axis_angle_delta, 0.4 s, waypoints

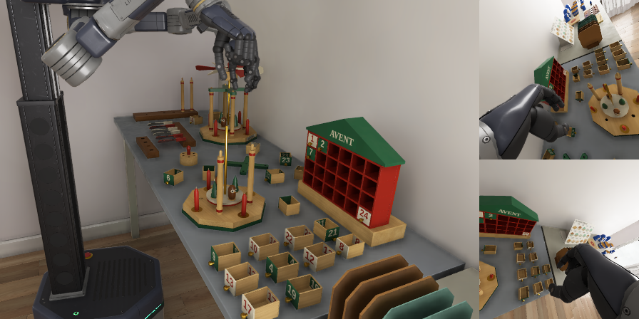R 403 -619 445, 0 0 -100, 87 -50 0, 22, tips 15 21 124, 15 73 126, 7 43 74, -10 40 66, -21 39 59. L 511 -276 355, 0 0 -100, -63 78 0, 33, tips 15 -23 124, 24 -70 126, 6 -70 125, -10 -40 66, -21 -39 59. Base. Camera 209 -1388 568, 25 90 -37, 97 -25 4

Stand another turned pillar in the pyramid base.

right position: 0.0 -0.5 -0.3; rotation: 0.93 0.23 -0.30 0.2; gripper: 2.2; thumb: 0.0 0.0 0.0; index: 0.1 0.0 -0.1; middle: 0.0 0.0 0.0; ring: 0.0 0.0 0.0; little: 0.0 0.0 0.0
left position: -0.1 0.9 -0.1; rotation: 0.11 0.05 0.99 2.0; gripper: 3.3; thumb: 0.0 0.0 0.0; index: 0.0 0.0 0.0; middle: 0.0 0.0 0.0; ring: 0.0 0.0 -0.1; little: 0.0 0.0 0.0
base: 0.0 0.0 0.0
